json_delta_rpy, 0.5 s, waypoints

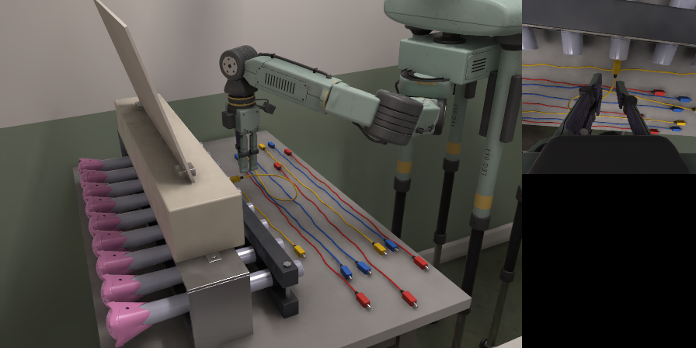R 688 -153 97, 0 0 -100, -9 -100 0, 23. Base. Camera 1235 771 600, -48 -75 -45, -83 56 -4

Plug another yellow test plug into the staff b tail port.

{"arm": {"position": {"x": 14.5, "y": 107.4, "z": 8.0}, "rotation": {"roll": -0.2, "pitch": 0.4, "yaw": 35.0}}}
